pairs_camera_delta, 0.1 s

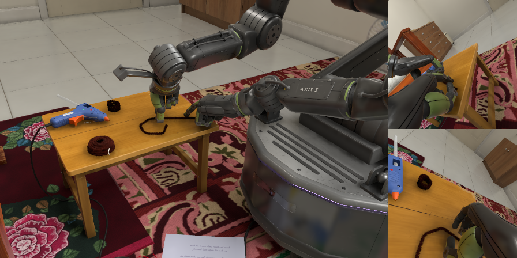R -93 -28 932, -3 85 53, -16 -52 84, 7, tips 18 31 107, 18 63 108, 6 43 74, -10 40 66, -22 39 60. L 27 -1 925, -33 72 61, 83 53 -17, 0, tips 33 -78 95, 29 -110 122, 5 -40 64, -10 -37 59, -22 -37 55. Camera 711, 2 -85 -52

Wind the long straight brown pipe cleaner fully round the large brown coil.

R: position x=+0 y=+1 z=+2 rotation rx=-0.2 ry=+0.2 rz=+0.2 grip=+1 thumb thumb_x=+0 thumb_y=+0 thumb_z=-1 index index_x=+0 index_y=-1 index_z=+0 middle middle_x=+0 middle_y=+0 middle_z=+0 ring ring_x=+0 ring_y=+0 ring_z=+0 little little_x=+0 little_y=+0 little_z=+0 | L: position x=+0 y=+0 z=+0 rotation rx=+0.0 ry=+0.0 rz=-0.1 thumb thumb_x=-1 thumb_y=+1 thumb_z=+0 index index_x=+0 index_y=+1 index_z=+1 middle middle_x=+0 middle_y=+0 middle_z=+0 ring ring_x=+0 ring_y=+0 ring_z=+0 little little_x=+0 little_y=+0 little_z=+0
